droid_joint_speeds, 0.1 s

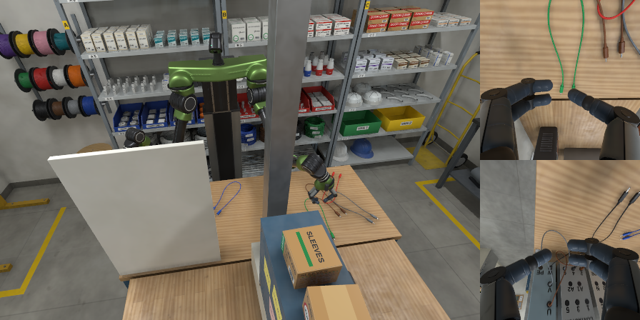R joints 49 17 136 7 -105 -143, 433 -501 190, 47 17 -87, -34 94 0, 22, tips 0 -20 130, 12 18 131, -12 19 131. L joints 12 44 80 -35 -101 -121, 700 406 140, 12 -3 -99, 13 99 -1, 21, tips 0 20 130, 12 -18 130, -12 -19 130. Torso joints 582. Base. Camera 1507 -76 1113, -77 9 -63, 14 99 -3

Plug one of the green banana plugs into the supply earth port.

[0.00, 0.02, 0.00, 0.00, -0.03, 0.00, 0.83, 0.000, 0.000, 0.000, 0.000, 0.000, 0.000, 0.000, 0.000, 0.000, 0.00, 0.01, 0.00, 0.00, -0.01, 0.00, 0.83, 0.000, 0.000, 0.000, 0.000, 0.000, 0.000, 0.000, 0.000, 0.000, -0.089, 0.000, 0.000, 0.00]
